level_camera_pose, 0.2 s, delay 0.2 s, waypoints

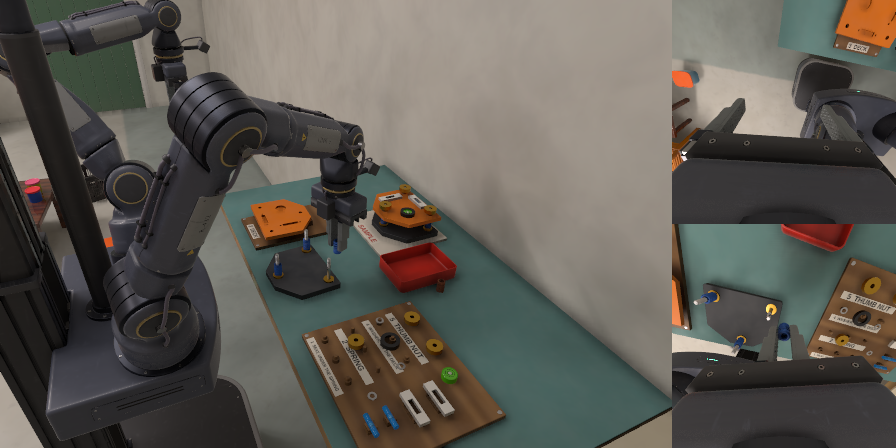R 14 537 768, 0 100 0, 71 0 -70, 17. L -398 387 1140, 0 100 0, 49 0 -87, 110. Base. Camera 663, 1 54 84, 100 -2 0
R503634442500600500571500430017 L401597535500600500549500413110 B500500500

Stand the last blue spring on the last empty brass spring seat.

R499636448500600501571501429014 L401597535500600500548500412110
